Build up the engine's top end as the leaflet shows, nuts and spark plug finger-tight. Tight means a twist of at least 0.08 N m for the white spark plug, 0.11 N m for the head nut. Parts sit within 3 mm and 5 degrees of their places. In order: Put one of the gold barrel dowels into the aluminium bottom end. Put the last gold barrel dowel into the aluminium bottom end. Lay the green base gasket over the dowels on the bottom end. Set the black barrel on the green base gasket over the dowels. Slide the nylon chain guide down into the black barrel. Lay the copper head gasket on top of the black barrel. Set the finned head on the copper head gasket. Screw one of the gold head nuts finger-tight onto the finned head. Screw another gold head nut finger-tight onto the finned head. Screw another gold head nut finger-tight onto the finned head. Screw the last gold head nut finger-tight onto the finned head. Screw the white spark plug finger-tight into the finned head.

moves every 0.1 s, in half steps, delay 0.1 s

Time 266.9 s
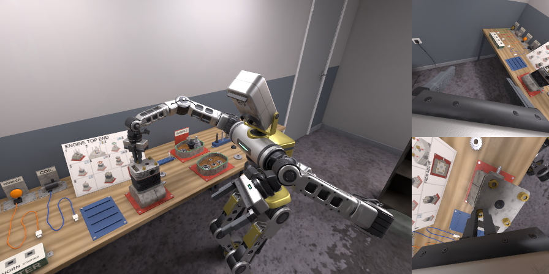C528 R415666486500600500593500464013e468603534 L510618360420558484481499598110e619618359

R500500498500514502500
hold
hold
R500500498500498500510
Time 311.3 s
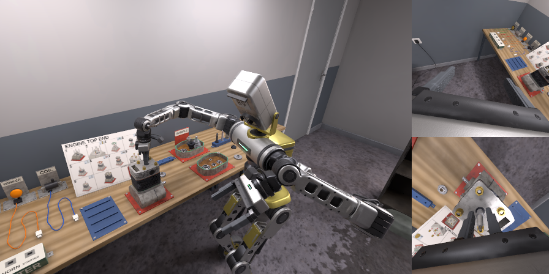C528 R427665485500600500512500401026e468613544 L510618359420558484481499598110e619618359

hold
hold
R500500498500508500500
R500500498500548500500
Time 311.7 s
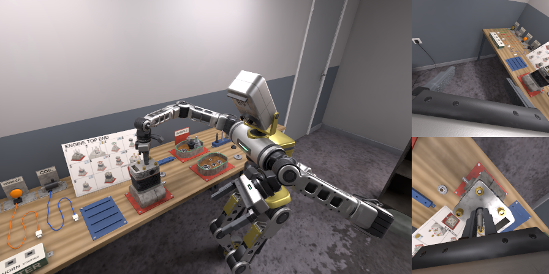C528 R427665485500600500512500401015e468613545 L510618359420558484481499598110e619618359

R500500498500592500500
R500500498500614500500
R500500498500618500500e502488498
R500500498500618500500
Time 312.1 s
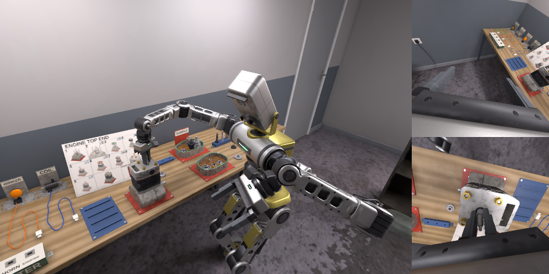C528 R427665485500600500448500415015e468612544 L510618360420558484481500598110e619618359

R500500498500616500500
R500500498498618500500
R500500498498618500500e502490498
R500500498498618500500
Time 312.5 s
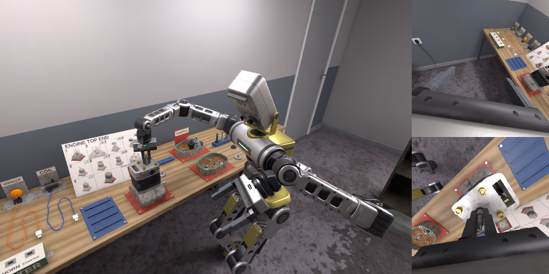C528 R427666485500600500401500485015e468611544 L510618359420558484481500598110e619618359

R498500498498618500500
R498500498498618500500
R498500498498618500500
R498500498498618500500e502484496
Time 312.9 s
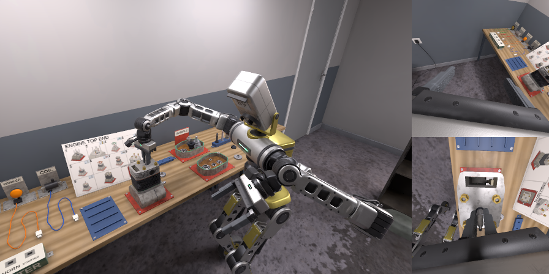C528 R427666485500600500425500566015e468609544 L510618359420558484481499598110e618619359

R498500498498618500500
R498500498500618500500
R498500498500618500500
R498500498498618500500
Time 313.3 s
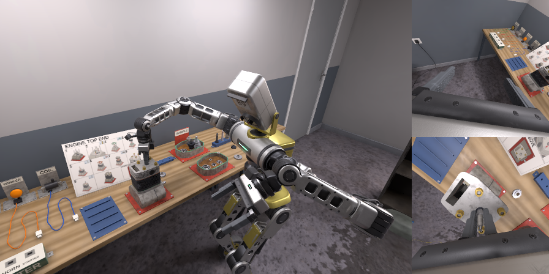C528 R427666485500600500502500600015e469606543 L510618359420557484481499598110e618619359

R498500498498618500500
R498500498500618500500
R498500500500618500500e504484496
R498500500500618500500
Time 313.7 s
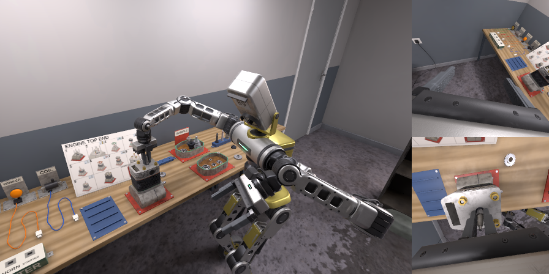C528 R427666485500600500577500563015e469605543 L510618359420558484481500598110e618619359

R498500500500618500500
R498500500500618500500
R498500500500610500500
R498500500500570500500
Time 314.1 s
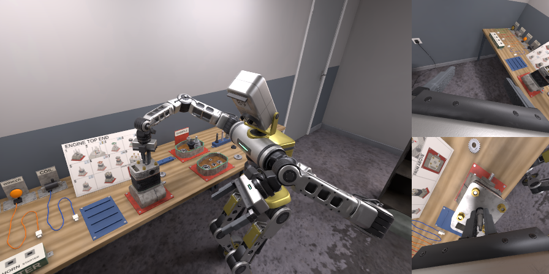C528 R427666485500600500598500482015e470602542 L510618359420558484481499598110e619618359

R500500500500526500500
hold
hold
R500500500500500500511
hold
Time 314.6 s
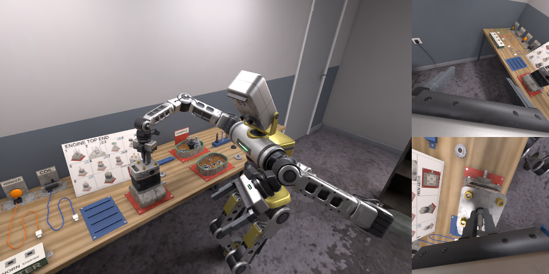C528 R427666485500600500593500462015e470601542 L510618359420558484481499598110e619618359

hold
hold
R500500500500492500500
R500500500500452500500
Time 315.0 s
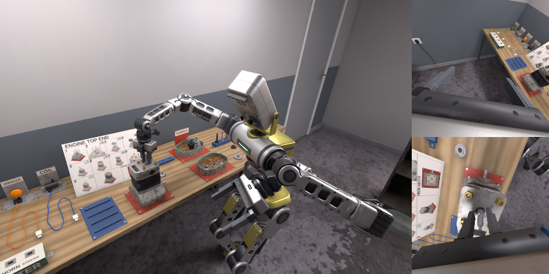C528 R427666485500600500592500462026e470601542 L510618359420558484481499598110e619618359

R500500500500408500500e500504502
R500500500500386500500
R500500500500382502500
R500502500500382502500
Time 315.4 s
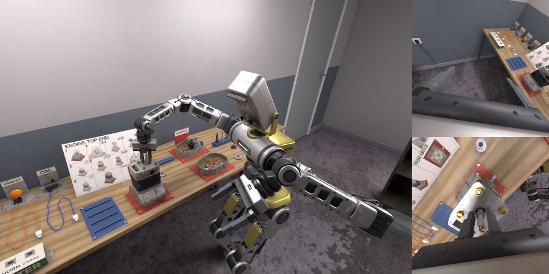C528 R427666485500600500599500517026e470602542 L510618359420558484481499598110e618619359

R500502500500382500500
R500500500500382500500
R500500500500382500500
R500500500500382500500e498504500
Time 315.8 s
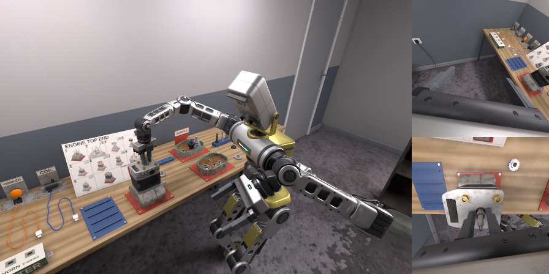C528 R427666485500600500550500586026e469606543 L510618359420558484481499598110e618619359

R500500500500382500500
R500500500500382502500
R500500500500382502500
R500500500500382500500
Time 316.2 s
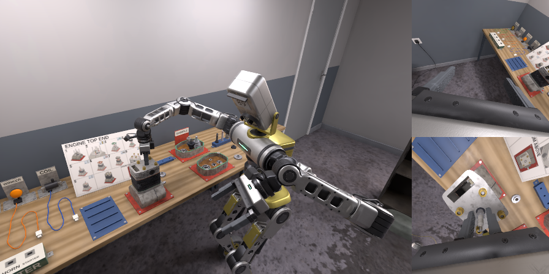C528 R427666485500600500466500594026e469607544 L510618359420557484481499598110e619618359

R500500500500382500500
R498500500500382500500e500504500
R500500500500382500500
R500500500500382502500
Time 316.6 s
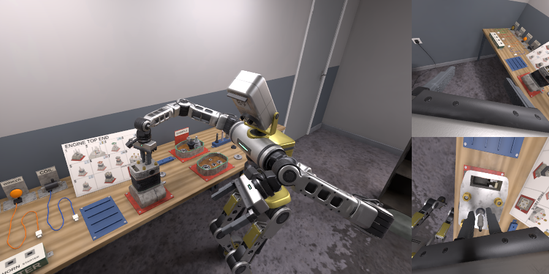C528 R427666485500600500406500535026e468609544 L510618359420558484481500598110e619618359

R500500502500382502500
R500500502500382500500
R500500500502382500500e498502496
R500500498502382500500
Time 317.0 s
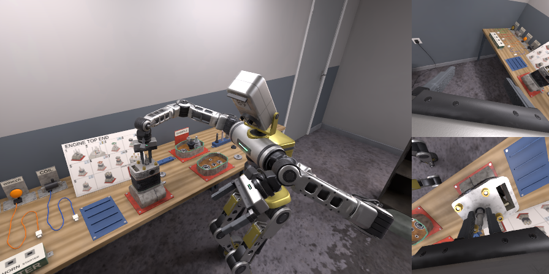C528 R427666485500600500413500451026e468611545 L510618359420558484481499598110e618619359

R500500498500380500500
R500500500500382500500
R500500502500390500500
R500500500500430500500
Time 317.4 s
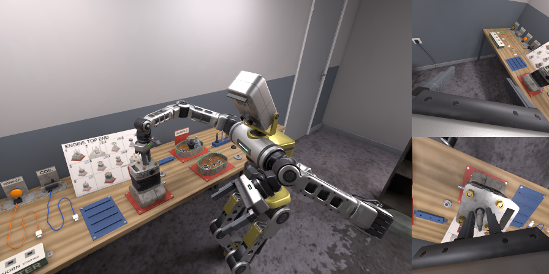C528 R427666485500600500482500402026e468613544 L510618359420558484481499598110e618619359

R500500500500474500500
R500500500
hold
R500500500500500500474
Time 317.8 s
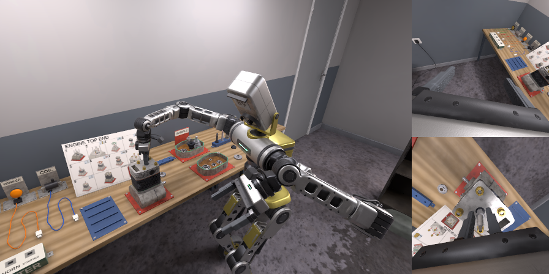C528 R427666485500600500514500401026e467613544 L510618359420558484481499598110e618619359

hold
hold
hold
R500500500500508500500
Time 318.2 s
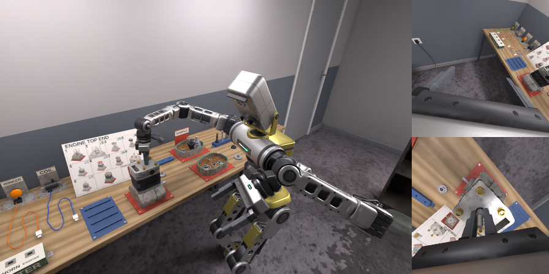C528 R427666485500600500514500401015e467613544 L510618359420558484481499598110e618619359

R500500500500548500500e502490500
R500500500500592500500
R500500500500614500500
R500500500500618500500
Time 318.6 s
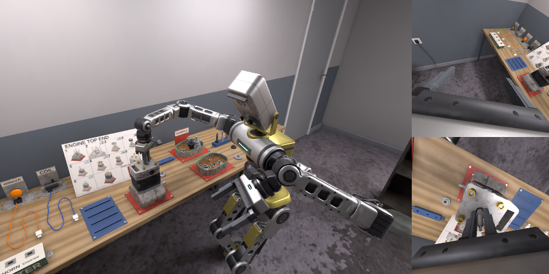C528 R427666485500600500469500405015e468612544 L510618359420558484481499598110e618619359

R500500500500618500500
R500500500500618500500e504490502
R500500500500618500500
R500500500500620500500
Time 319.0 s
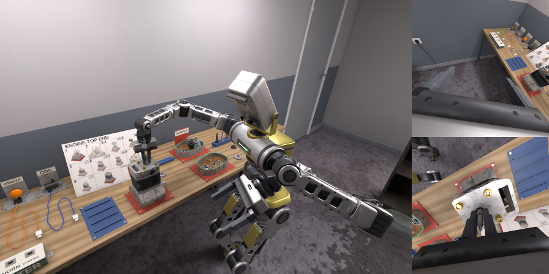C528 R427666485500600500407500463015e468611544 L510618359420558484481499598110e618619359

R500500500498620500500
R500500500498618500500e502488500
R500500500500618500500
R500500500500618500500
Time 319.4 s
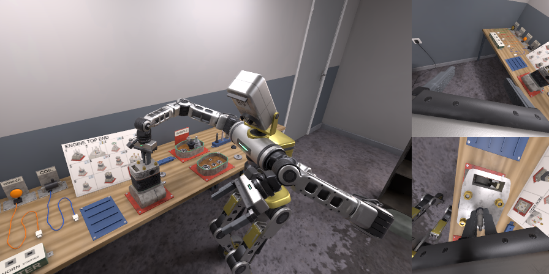C528 R427666485500600500412500547015e468609544 L510618359420557484481499598110e619618359

R500500500500618500500
R500500500500618500500
R500500500498618500500e504486498
R500500498500618500500
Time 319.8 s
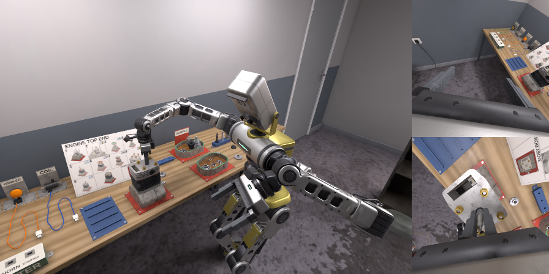C528 R427666485500600500480500598015e468608544 L510618359420558484481499598110e619618359

R500500498500620500500
R500500500498620500500
R500500500500618500500
R500500500500618500500
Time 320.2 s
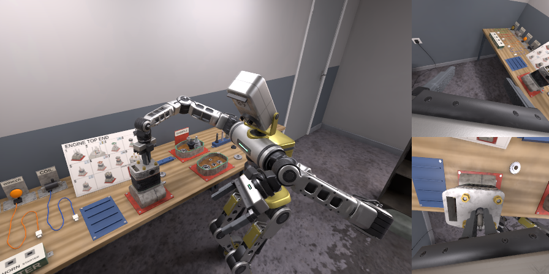C528 R427666485500600500562500578015e469605543 L510618359420558484481499598110e618619359

R500500500498618500500e504482496
R500500500500618500500
R500500500500618500500
R500500500498610500500
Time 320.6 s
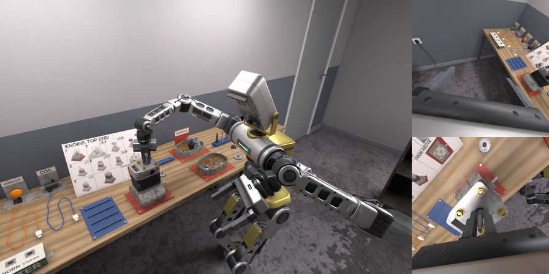C528 R427666485500600500600500503015e470602542 L510618359420557484481499598110e618619359

R500500500500570500500
R500500500500526500500
hold
hold
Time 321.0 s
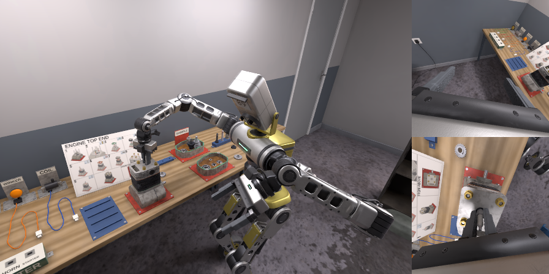C528 R427666485500600500592500462015e470601542 L510618359420558484481499598110e618619359

R500500500500500500511
hold
hold
hold
R500500500500474500500
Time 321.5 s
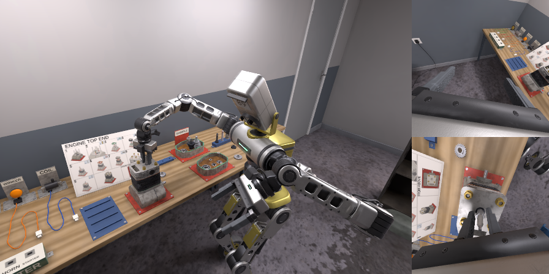C528 R427666485500600500592500461026e470601542 L510618359420558484481499598110e618619359

R500500500500428500500
R500500500500394500500
R500500500500384500500
R500500500500382500500
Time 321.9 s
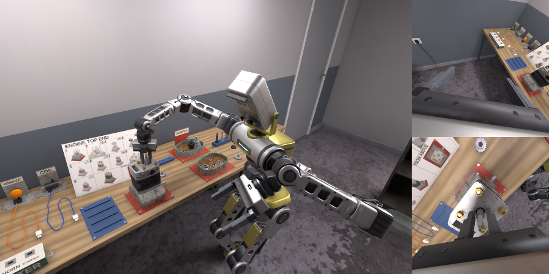C528 R427666485500600500599500517026e470603542 L510618359420558484481499598110e618619359

R500500500500382500500e498506502
R500500500500382500500
R500500500500382502500
R500500500500382502500
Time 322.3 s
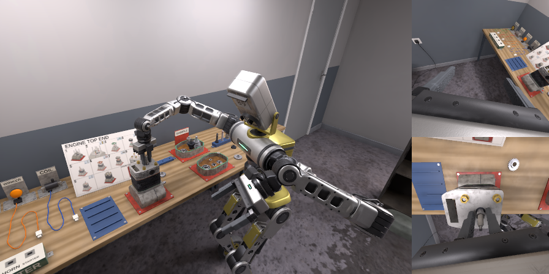C528 R427666485500600500551500586026e469605543 L510618359420557484481499598110e619618359

R500500500500382500500
R500500500500382500500
R498500500500382500500
R500500500500382500500e500504500
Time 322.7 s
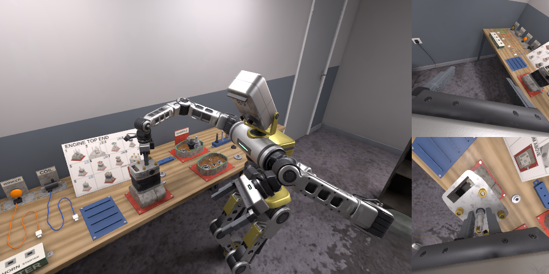C528 R427666485500600500467500594026e469608544 L510618359420558484481499598110e619618359

R500500500500382502500
R500500500500380502500
R500500500500380500500
R500500500500382500500
